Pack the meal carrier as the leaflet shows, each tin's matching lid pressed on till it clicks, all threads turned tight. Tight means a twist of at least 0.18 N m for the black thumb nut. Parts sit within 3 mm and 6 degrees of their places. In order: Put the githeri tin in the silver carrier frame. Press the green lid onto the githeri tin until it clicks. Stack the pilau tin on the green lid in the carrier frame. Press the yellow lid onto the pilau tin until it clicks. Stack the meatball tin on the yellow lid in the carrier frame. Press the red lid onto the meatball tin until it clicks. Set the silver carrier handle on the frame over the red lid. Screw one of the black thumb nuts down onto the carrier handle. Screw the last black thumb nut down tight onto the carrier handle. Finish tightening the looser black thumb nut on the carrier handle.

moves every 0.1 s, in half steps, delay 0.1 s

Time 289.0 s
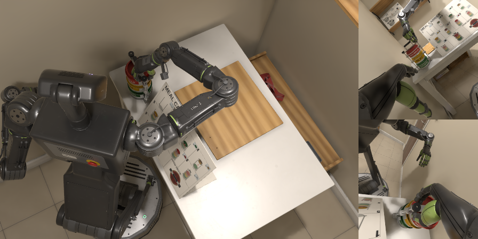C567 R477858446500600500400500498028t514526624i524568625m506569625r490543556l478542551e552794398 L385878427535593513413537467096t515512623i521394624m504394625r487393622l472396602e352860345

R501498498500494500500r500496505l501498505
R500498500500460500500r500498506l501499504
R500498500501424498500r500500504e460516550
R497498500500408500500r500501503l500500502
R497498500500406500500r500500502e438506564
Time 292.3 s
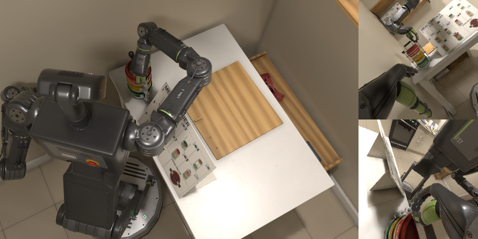C567 R476858447501600500461500408019t514529624i524563625m507563626r490541558l479541553e530797419 L385878427535593513414537467096t515512623i521394624m504394625r487393622l472396602e352860345

R502498497500596500500t502512496i499494498m499491496r499501498l500501498e568494445
R501498498500596503500
R501498498500594503500t503512497r499501499
R501498498500596500500m500492497r500501499e557484437
R501498498500574500500
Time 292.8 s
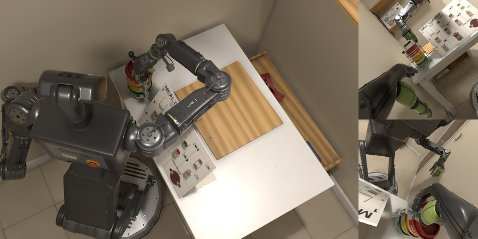C567 R477859447501600500404501471018t514530624i524563625m506563625r490542556l478542551e547797405 L385878427535593513413537467096t515512623i521394624m504394625r487393622l472396602e352861345

R501498498500536503500
hold
R501498498500502500500
Rt502510497i499495499m500493497
Rt502508498i499496499m500494498
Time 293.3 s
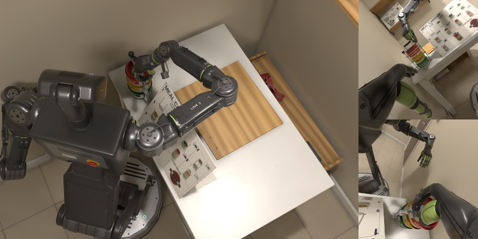C567 R477858447500600500400500496018t515530624i524563625m506563625r490543556l478542551e552795399 L385878427535593513414537466096t515512623i521394624m504394625r487393622l472396602e352860345

Rt501504499i499498499m500497499
Rt500501500i500499500m500499500
Rt500498500i500502500m500502500
Rt500496500i500504500m500504500
Rt500496500i500504500m500504500
Ri500503500
Rm500503500r500499502l500499501
Ri500501500r500499503l500499503
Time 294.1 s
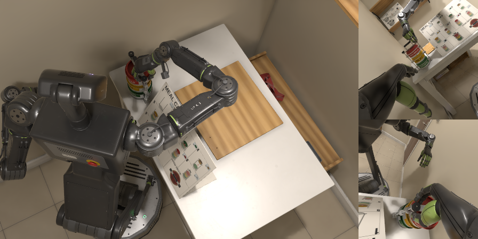C567 R477858447500600500400500496028t514525624i524568625m506568626r490543556l478542551e552794399 L386878427535593513413537467096t515512623i521394624m504394625r487393622l472396602e352860345

R500498497500478500500i500501500r500498508l500499503
R500498497500442500500t501499500r500499506l501499506
R498498499500416500500l500500504e453508555
R497500500500406500500r500500502
R497498500500406500500r500500502l500500502
